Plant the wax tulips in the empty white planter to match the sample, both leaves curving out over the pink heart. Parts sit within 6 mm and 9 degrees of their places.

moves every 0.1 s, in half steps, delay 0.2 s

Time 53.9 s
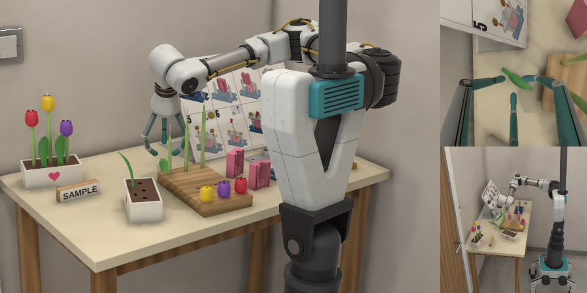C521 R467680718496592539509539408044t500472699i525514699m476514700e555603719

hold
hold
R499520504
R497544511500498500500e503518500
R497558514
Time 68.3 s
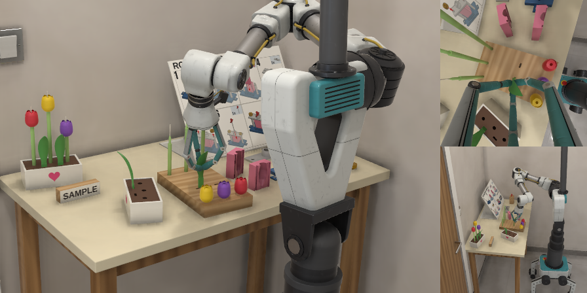C521 R492674670503594533534530411000t500491697i506501696m496501696e547582714

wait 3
R500496497
R500492497
hold
hold
R497496497
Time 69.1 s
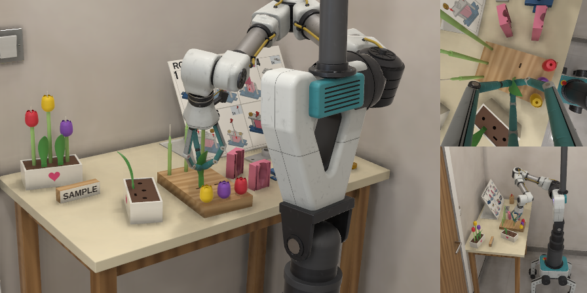C521 R492673670503595532534529411000t500491697i506501696m496501696e547582714

hold
R497498497
hold
R500500497
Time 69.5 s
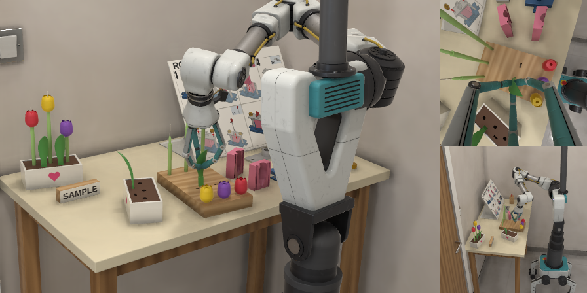C521 R492673670503595532534529411000t500491697i506501696m496501696e547581714

R500502497
R500504497
R500506497
R500508497
R500508497
